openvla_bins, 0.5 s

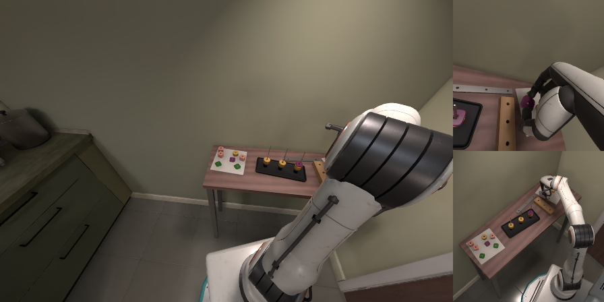R 536 16 758, 1 73 69, 54 -58 61, 14, tips 24 43 154, 25 92 155, 9 64 89, -15 61 80, -31 59 73. Base. Camera 683, 0 -73 -69

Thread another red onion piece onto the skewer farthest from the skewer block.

38 103 123 129 109 110 0 128 128 128 128 128 128 128 128 128 128 128 128 128 128 128 128 128 128
